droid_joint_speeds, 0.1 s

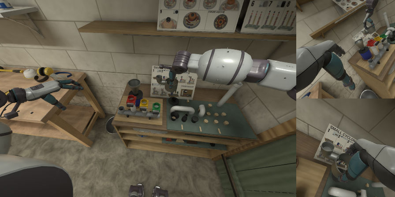R joints 96 41 -96 108 47 -75 82, 718 -102 279, 1 0 -100, 99 -13 1, 88, tips 22 5 154, 30 113 155, 5 113 154. L joints -13 41 46 126 87 -69 -29, 445 482 335, 36 -20 -91, -79 45 -41, 119, tips 21 14 152, 30 -130 154, 6 -130 154. Torso joints 557. Base. Camera 121 8 754, 65 7 -75, 11 -99 0

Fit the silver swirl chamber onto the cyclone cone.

[0.08, -0.38, 0.08, -0.10, 0.14, -0.25, 0.14, 0.38, 0.000, 0.000, 0.000, 0.000, 0.000, 0.000, 0.000, 0.000, 0.000, -0.01, -0.01, -0.03, -0.02, -0.02, 0.00, -0.01, 0.00, 0.000, 0.000, 0.000, 0.000, 0.000, 0.000, 0.000, 0.000, 0.000, 0.009, 0.000, 0.000, 0.00]
